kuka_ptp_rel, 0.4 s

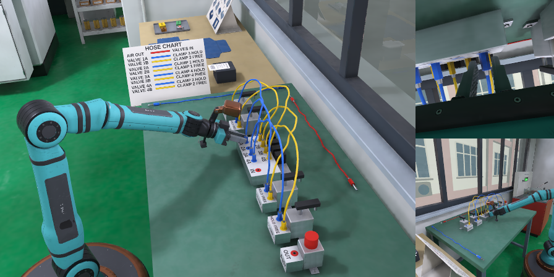R joints -56 0 118 -86 24 99, 542 557 68, 78 44 -45, -49 87 0, 23. Base. Camera 939 -778 1001, -31 77 -55, 94 34 -7

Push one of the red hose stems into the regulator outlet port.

PTP_REL {A1 -2.14, A2 -5.05, A3 -3.20, A4 17.69, A5 6.17, A6 -17.05}
